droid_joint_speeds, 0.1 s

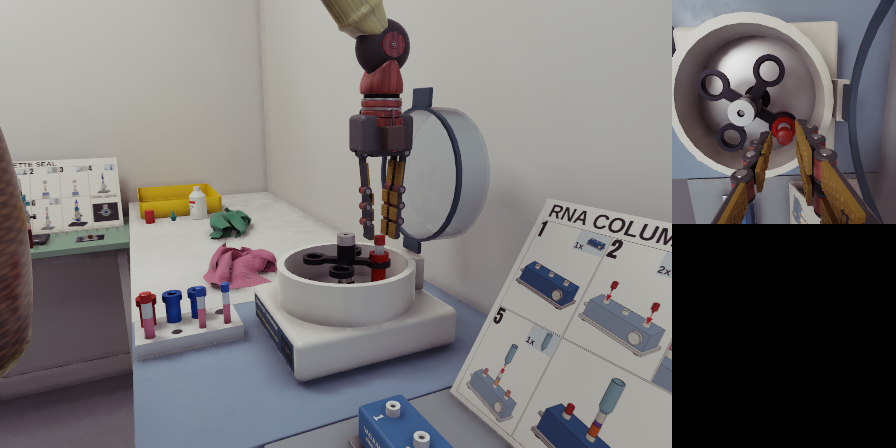R joints 21 42 34 64 0 39 84, 667 -238 1020, 0 0 -100, 97 -26 0, 27. Torso joints 484. Base. Camera 150 -755 1204, 61 75 -24, 77 -63 -1

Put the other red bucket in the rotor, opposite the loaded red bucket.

[0.00, -0.19, 0.02, 0.14, 0.01, 0.02, -0.36, 0.79, 0.000, 0.000, 0.000, 0.00]
